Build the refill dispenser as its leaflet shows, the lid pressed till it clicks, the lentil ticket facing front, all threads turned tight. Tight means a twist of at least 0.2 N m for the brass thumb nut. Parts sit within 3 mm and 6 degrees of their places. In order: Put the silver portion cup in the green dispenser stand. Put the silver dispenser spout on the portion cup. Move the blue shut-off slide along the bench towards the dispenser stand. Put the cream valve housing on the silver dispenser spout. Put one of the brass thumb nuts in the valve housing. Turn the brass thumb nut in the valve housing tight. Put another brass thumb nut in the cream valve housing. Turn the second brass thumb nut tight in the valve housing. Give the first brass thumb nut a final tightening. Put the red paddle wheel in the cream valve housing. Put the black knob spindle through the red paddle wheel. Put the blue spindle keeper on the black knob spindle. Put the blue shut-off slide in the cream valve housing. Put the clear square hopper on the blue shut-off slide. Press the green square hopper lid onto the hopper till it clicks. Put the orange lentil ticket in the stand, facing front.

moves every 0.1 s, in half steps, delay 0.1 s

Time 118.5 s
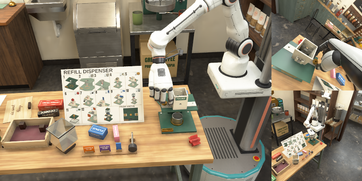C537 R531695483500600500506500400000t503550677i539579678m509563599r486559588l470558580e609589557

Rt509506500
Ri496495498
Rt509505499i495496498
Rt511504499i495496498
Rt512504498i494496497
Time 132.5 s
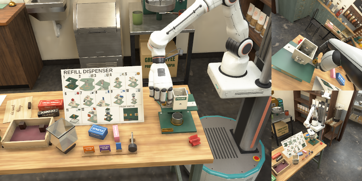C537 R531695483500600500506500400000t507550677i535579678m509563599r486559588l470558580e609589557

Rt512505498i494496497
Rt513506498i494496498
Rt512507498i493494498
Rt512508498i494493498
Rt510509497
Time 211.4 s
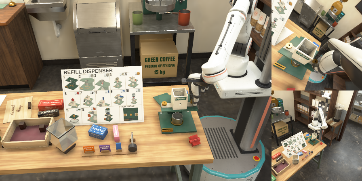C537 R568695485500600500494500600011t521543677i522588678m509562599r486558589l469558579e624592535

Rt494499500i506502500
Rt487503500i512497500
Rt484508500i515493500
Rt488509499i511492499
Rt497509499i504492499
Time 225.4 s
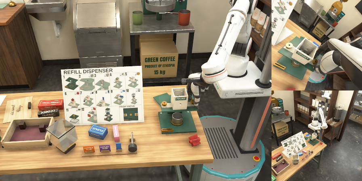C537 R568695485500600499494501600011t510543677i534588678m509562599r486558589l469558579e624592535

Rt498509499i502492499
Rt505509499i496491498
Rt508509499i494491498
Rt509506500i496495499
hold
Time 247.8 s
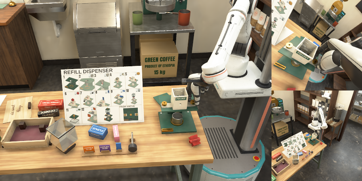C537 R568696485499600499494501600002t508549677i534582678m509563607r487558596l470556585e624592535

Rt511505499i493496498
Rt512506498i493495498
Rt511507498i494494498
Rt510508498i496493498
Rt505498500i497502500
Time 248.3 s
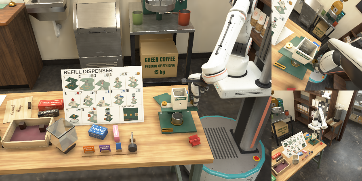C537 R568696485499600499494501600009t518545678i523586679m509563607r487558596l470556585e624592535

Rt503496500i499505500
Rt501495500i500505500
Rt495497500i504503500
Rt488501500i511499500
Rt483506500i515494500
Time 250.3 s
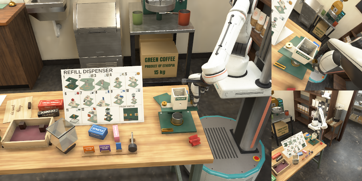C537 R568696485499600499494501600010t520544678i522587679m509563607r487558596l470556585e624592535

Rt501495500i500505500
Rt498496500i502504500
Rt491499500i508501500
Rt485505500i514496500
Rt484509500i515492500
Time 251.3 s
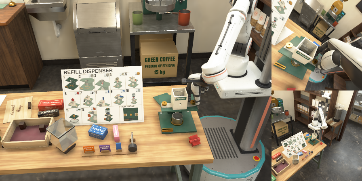C537 R568696485499600499494501600000t505553677i538578678m509563607r487558596l470556585e624592535

Rt508504500i496496499
Rt509503499i495497498
Rt510504499i494497498
Rt511504499i494497498
Rt511505498i493496498
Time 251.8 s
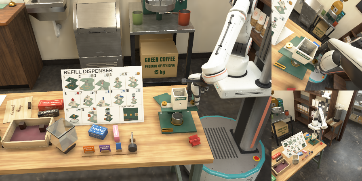C537 R568696485499600499494501600004t510548677i532583679m509563607r487558596l470556585e624592535

Rt512506498i494495498
Rt511507498i494494498
Rt509508498
Rt503498500i497503500
Rt502495500i499505500
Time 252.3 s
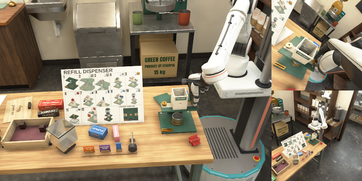C537 R568696485499600499494501600010t520544677i522587679m509563607r487558596l470556585e624592535

Rt500495500i500505500
Rt494497500i506503500
Rt487502500i513498500
Rt483508500i516493500
Rt486509500i512492500
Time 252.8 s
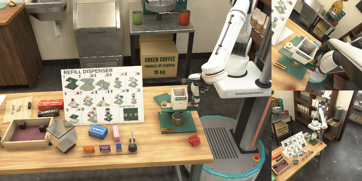C537 R568696485499600499494501600014t510541678i533590679m509563607r487558596l470556585e624592535

Rt495509499i504492499
Rt504510499i497491498
Rt509510499i495490498
Rt509505500i496494499
Ri496495499
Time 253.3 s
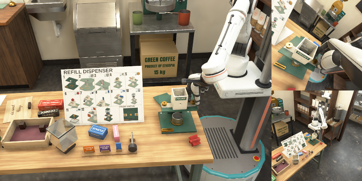C537 R568696485499600499494501600000t505553677i538579678m509563607r487558596l470556585e624592535

Rt508503499i495496498
Rt510503499i495497498
Rt512503499i494497498
Rt512504499i493496498
Rt513506498i493495497
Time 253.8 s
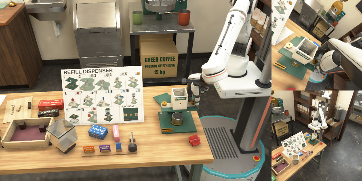C537 R568696485499600499494501600006t511547677i530585679m509563607r487558596l470556585e624592535

Rt512507498i494494497
Rt510509497i495492497
Rt504499500i496501500
Rt502497500i499504500
Rt501495500i500505500
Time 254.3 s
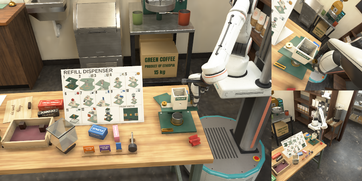C537 R568696485499600499494501600011t520543677i522588679m509563607r487558596l470556585e624592535

Rt497497500i503503500
Rt490500500i510500500
Rt484506500i515495500
Rt485509500i515492500
Rt492509500i508492500
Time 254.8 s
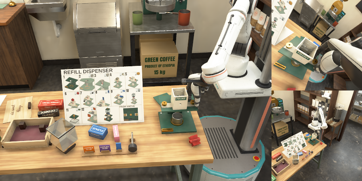C537 R568696485499600499494501600011t507543678i536588679m509563607r487558596l470556585e624592535

Rt500509499i500491499
Rt507510499i495490498
Rt508509499i495491498
Rt508504500i496496499
Rt509504500
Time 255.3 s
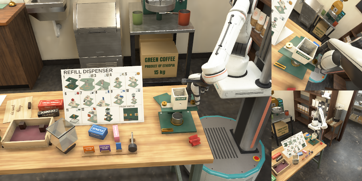C537 R568696485499600499494501600000t505552677i537579678m509563607r487558596l470556585e624592535

Rt510503499i495497498
Rt511503499i494497498
Rt512504498i493497497
Rt512505498i493496497
R501498502500502500500t513506498i493495498
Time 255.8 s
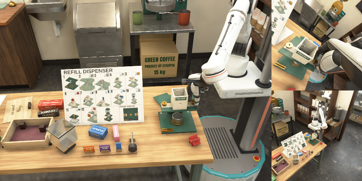C537 R568696485499600499494501600004t510548677i530584678m509563607r487558596l470556585e624592535

Rt513507498i494494498
hold
Rt507505499i498495499
Rt506499500i499502500
Rt506494500i499506500
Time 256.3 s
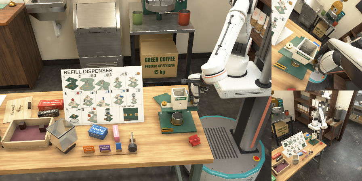C537 R567696485499600499494501600010t517544677i522587679m509563607r487558596l470556585e624592535

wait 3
Ri500501500
Ri500501500
Rr500500499
Rt500501500i499501500m500499499r499499498l500499500
hold
hold
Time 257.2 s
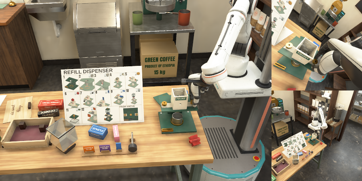C537 R568696485499600499495501600016t521540676i521592678m509562606r486557594l470556585e624592535

R501500502500498500500
hold
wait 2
Rt500505500i500494500
hold
Rt500504500i501494500
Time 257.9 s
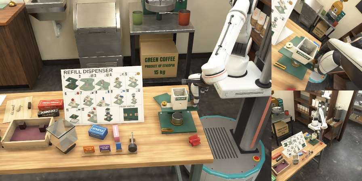C537 R568696485499600499494501600012t521542677i521589679m509562606r486557594l470556585e624592535

Rt500501500i500497499l500500499
Rt500505499i501493498m500500497r500501498l500500498
Rt501508498i502491497m500499495r500500496l501500496
Rr500500496l501501496
Rt501509498i501490498m500500495r500500496l501501496
Rm500500495r500500496l501501496
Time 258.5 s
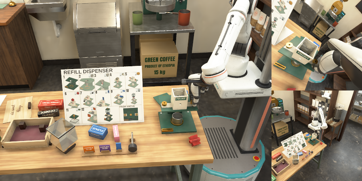C537 R568696485499600499494501600009t522544677i523587678m509561601r486557590l470556581e624592535

Rm500500496r500501496
Rm500500496r500501496l500501497
Rm500500496r500501496l500501497
Rm500500496r500501496l500501497
Rm500500496r500501497l500501497
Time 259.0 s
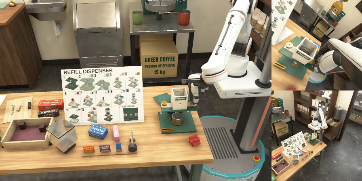C537 R567696485499600499494501600009t521544677i522587679m510562594r486558583l470558575e624592535

hold
Rm500501497r499502498
hold
hold
Rm499501500r500502499
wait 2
Rt501505499i501495499m500499502r500499501l500500501
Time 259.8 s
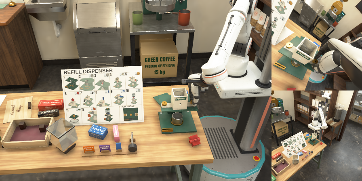C537 R567696485499600499494501600010t521544677i522587679m509564589r486561579l469559572e624592535

Rt500496500i500504500m500499503r500498503l500499502
Rt498495500i501504500m500499504r500499504l501499503
Rt492497500i507502500m500500503r500499503l501499503
Rt486503500i513498500m500500503r500500503l501500503
Rt484508500i516493500
Rt489509500i511492500m500500502r500500502
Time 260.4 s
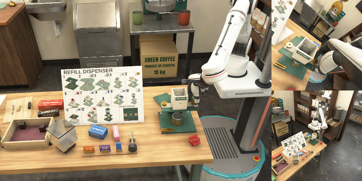C537 R568696485499600499494501600013t510542677i533589679m509562595r486559585l469558577e624592535

Rt497509500i503492499m500500502l500500501
Rt504509499i496491498r500499501
Rt507510499i494490498m500500502l501499501
Rt508506500i496494499r500500501
Rt508505500i496495499l501500501
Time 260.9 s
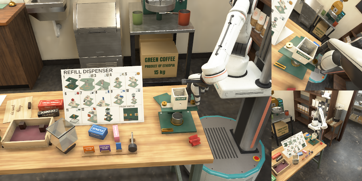C537 R568696485499600499494501600000t504552677i538579678m509562597r486558587l469557578e624592535

Rt510504499i496496498r500500501
Rt511504499i495497498
Rt513504498i494497497
Rt513505498i493497497
Rt512506498i492496498m500500501
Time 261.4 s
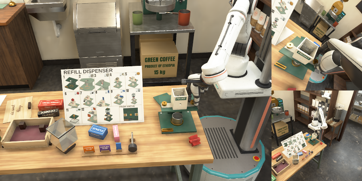C537 R567696484499600499493501600003t509548677i533582679m509562598r486558588l470557579e624592535

Rt512507498i493495498
Rt511508498
Rt507498500i497502500r500500501l500500501
Rt506495500i498505500
Rt504495500i499505500
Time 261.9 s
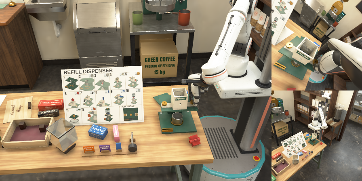C537 R567696485499600499493501600009t517544677i523586679m509562599r486558588l470557580e624592535

Rt496497500i504503500
Rt488501500i511499500
Rt483506500i515494500
Rt485509500i513492500
Rt494509500i506492500
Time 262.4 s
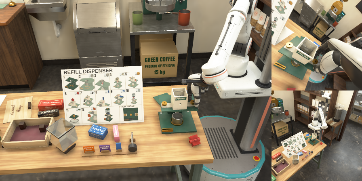C537 R568696485499600499494501600010t506543677i537587679m509563599r486558589l469557580e624592535

Rt503510500i499492499
Rt508510499i495490498
Rt509506500i495493498
hold
Rt509504499i496496498
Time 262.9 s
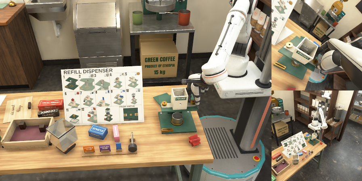C537 R568696485499600499494501600000t505551677i537579679m509563599r486558589l469557580e624592535

Rt510504499i495496498
Rt512504499i494497498
Rt514504499i493497498
Rt512506498i492496498
Rt512507498i493495498
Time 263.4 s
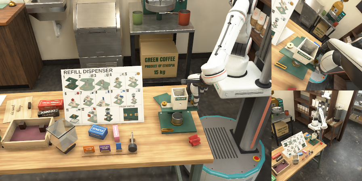C537 R567696484499600499493501600005t512546677i530583679m509563599r486558589l469557580e624592535

Rt511508498i494494498
Rt508508498
Rt507504499i499496499
Rt506498500i499503500
Rt505495500i499506500
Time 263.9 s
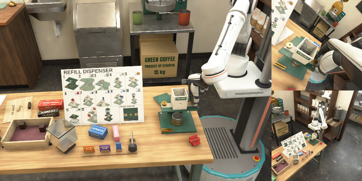C537 R567696485499600499493501600009t517544677i523586679m509563599r486558589l469557580e624592535

hold
hold
hold
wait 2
Rm500500503r500499502l500499502
Ri499502499r499500503l500500502
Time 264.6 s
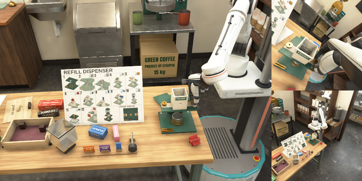C537 R568696485499600499494501600016t521540677i522591679m509562600r486558589l469557581e624592535

Rt500501500m500500503r499500503l500500502
R501498502500494500500m500500503r500500503l500499502
R501498502500486500500r500499502
R502498504500478500500m500499502l501499501
R502498504500472500500
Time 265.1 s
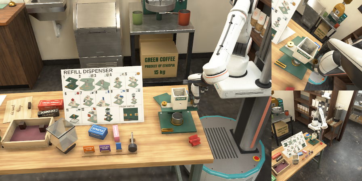C537 R567696485500600499484501599016t521540677i521593678m509562605r486557593l469556584e625591536

R501498502500472500500
R501498502501476502500
R501498502499484503500
R503498501498490501500
hold
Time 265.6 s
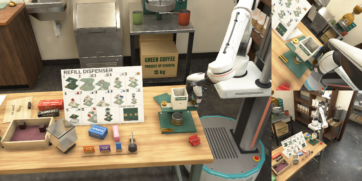C537 R568696485499600499466501594016t521540677i521593678m509562605r486557594l470556584e628589539

R501498502
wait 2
Rt500504500i500497500
Rt500505500i500495500
Rt500505500
Rt501500500i500495500
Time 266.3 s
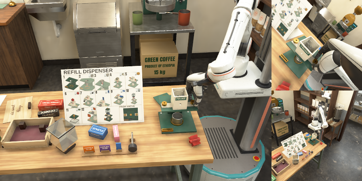C537 R568696485499600499466501594010t521544677i522589678m509561605r486557594l470556584e628589539

Rt500499500i500495500
Rt500502500i500499500
Rt501515496i502489496m500500498r500500498l500500498
Rt503526492i504478492m500499495r500500496l501500496
Rt503532488i505471488r500500496l501501496
Ri505472489m500500495r500500496l501501496
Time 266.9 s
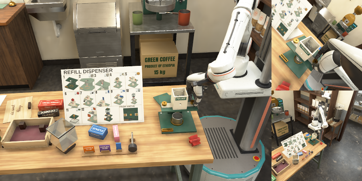C537 R568696485499600499466501594007t521546676i522586678m509561603r486557591l470556582e628589539

Rt503531489i505471489m500500495r500501496l501501497
Rm500500496r500501496l501501497
Rm500500496r500501496l500501497
R502498504500502500500m500500496r500501496l500501497
R501498502500510500500m500500496r500501496l500501497
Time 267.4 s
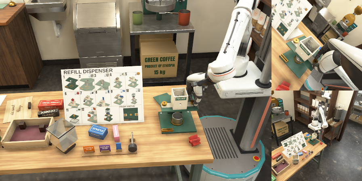C537 R568696485499600499466501594006t521546676i522586678m510561596r486558585l470558576e628589539

R501498502500518500500m500501496r500501497l500501497
R502498504500522500500t504531489r499501497
R502498504500524500500m499502498r499502498l500501499
R502498504499524498500
R502498504499524498500
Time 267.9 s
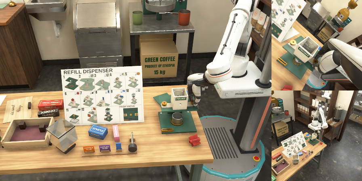C537 R567696485499600499483501599007t518546676i522586678m509563590r486560580l469560572e625591536

R504498503500524500500t509531489i505472489r500501499
R504498503500524500500
R504498503499524498500
R504498503499522498500
R504498503500518500500t512531489m500500499
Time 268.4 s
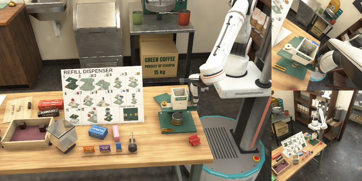C537 R567696485499600499502501600007t516546676i523586678m509564589r486561579l469560572e622593534

R504498503500512500500
R504498503499510498500
R504498503497510499500
R504498503498510501500t514531489
R504498503500508500500
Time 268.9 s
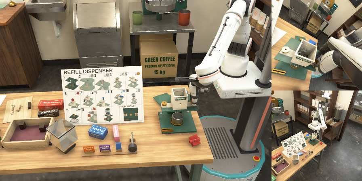C537 R567696485499600499514501599007t516546676i523586678m509564589r486561579l469560572e620594533

R504498503500508500500
R504498503499510498500
R504498503499510498500
R503498501500510500500t515532488i504473489
R503498501500510500500
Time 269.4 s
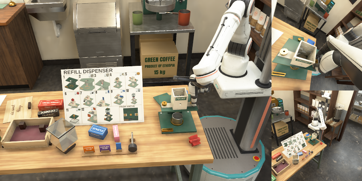C537 R567696485499600499520501598007t517546676i523586678m509564589r486561579l469560572e619595533

R501498502500498500500
hold
R502498504
Rt516532488
hold
Rt513526492i502478492
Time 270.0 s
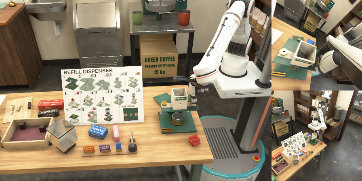C537 R567696485499600500520501598008t518546676i524586678m509564589r486561579l469560572e619595533

Rt505510498i500491498
Rt500499500i500501500
Ri500501500
Rt501499500i500502500
Rt501499500i500502500
Rt502495500i500505500m500500502r500499501l500499501
Rt504491500i499509500m500499507r500498506l501497504
Ri498507500m500499508r500498505l502496506
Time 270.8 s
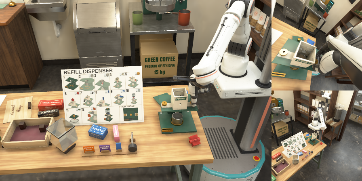C537 R567696485499600500520501598016t518540677i524591678m509564590r486560580l468559573e619595533

Rt502497500m500500509r500498509l501498507
Rm500500504
Ri499500500m500500503r500499506l500500502
Rm500500503l500500502
Rr500500503l501500502
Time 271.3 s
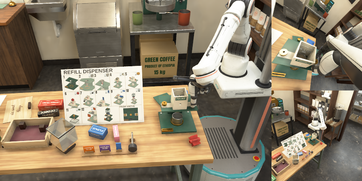C537 R567696485499600500521501598023t521535677i522597678m509562599r486557591l469556581e619595533

Rm500500503l501500503
R501496502t501502500i500498500m500500504
R501474502t501504499i500495499m500500503
R501450502t501502500i500498500l500500501
R503432501498498496500t500503499i500496499r500500499
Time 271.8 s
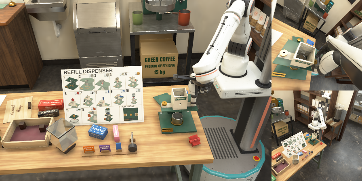C537 R567691485499600499520501598019t522538676i522595678m509562605r486557594l470556584e620594534

R502428499497494493500t500499500i500501500r499500500
R501438493493484486500r499500500
R502450486486474475500t500499501r500500501
R502464481481468469500r501500500
R501468479478464466500
